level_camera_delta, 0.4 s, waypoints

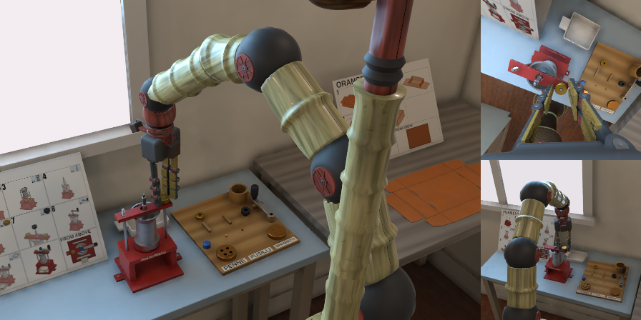R -165 889 1182, 0 100 -2, 56 1 83, 34. Camera 1118, 2 55 83, 100 -3 0

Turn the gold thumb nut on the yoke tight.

R502501500500454500501
